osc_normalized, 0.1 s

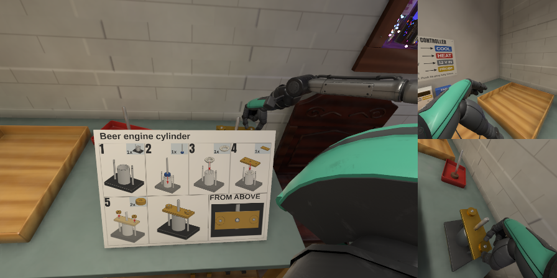R 404 -546 142, -1 0 -100, 100 0 -1, 10, tips 10 29 124, 18 65 126, 7 45 70, -10 41 63, -21 39 57. L 485 249 204, 61 -41 -67, -78 -48 -41, 96, tips 15 12 123, 21 -106 124, 4 -106 125, -13 -107 122, -28 -104 102. Base. Head -41 37. Camera 107 -57 555, 54 -53 -66, -65 -75 6

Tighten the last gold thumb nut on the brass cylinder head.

[0.000, 0.000, 0.000, 0.000, 0.000, 0.000, 1.00, -0.006, -0.015, 0.003, -0.003, 0.013, 0.003, 0.000, 0.000, 0.000, 0.000, 0.000, 0.000, 0.000, 0.000, 0.000, 0.000, 0.000, 0.000, 0.000, 0.000, 0.000, -1.00, 0.000, 0.000, 0.000, 0.000, 0.000, 0.000, 0.000, 0.000, 0.000, 0.000, 0.000, 0.000, 0.000, 0.000, 0.000, 0.000, 0.000, 0.000, 0.000, 0.000]
